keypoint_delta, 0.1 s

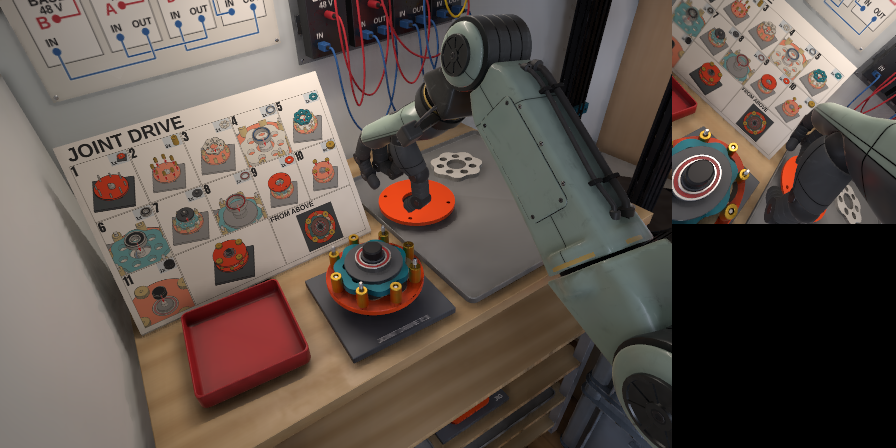R 43 374 536, -1 100 2, -61 -2 79, 37, tips 20 17 140, 20 94 138, 8 52 90, -14 49 80. Base. Camera 504, -7 62 78, 99 11 0

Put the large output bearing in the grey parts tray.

R478502448494500502506500500t500501497i500499500m500500500r500500501 B500500500
